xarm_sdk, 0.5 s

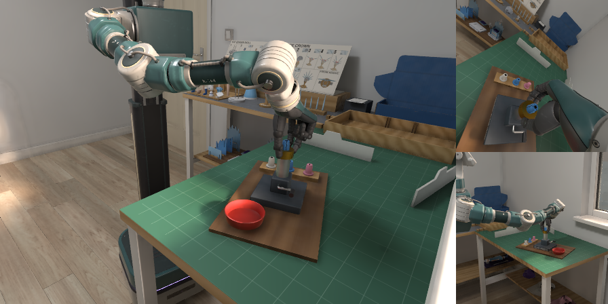R 634 105 938, -1 2 -100, -26 96 2, 34, tips 17 21 125, 24 70 126, 6 69 125, -10 42 56, -22 42 51. Camera 1063 -342 1179, -77 51 -39, 54 84 4
arm.set_servo_cartesian([633.5, 105.3, 937.9, 178.8, 0.0, -164.8])
arm.set_gripper_position(303)
arm.move_thumb(16.7, 20.6, 124.9)
arm.move_index(24.0, 70.5, 125.7)
arm.move_middle(5.9, 69.1, 125.4)
arm.move_ring(-10.4, 42.3, 56.2)
arm.move_little(-22.1, 42.1, 50.9)

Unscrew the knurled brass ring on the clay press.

arm.set_servo_cartesian([631.9, 104.7, 942.3, 179.3, -0.6, -198.5])
arm.set_gripper_position(398)
arm.move_thumb(15.8, 14.9, 123.9)
arm.move_index(24.0, 78.2, 125.6)
arm.move_middle(5.2, 76.8, 125.4)
arm.move_ring(-10.4, 41.3, 57.2)
arm.move_little(-22.1, 41.1, 51.9)
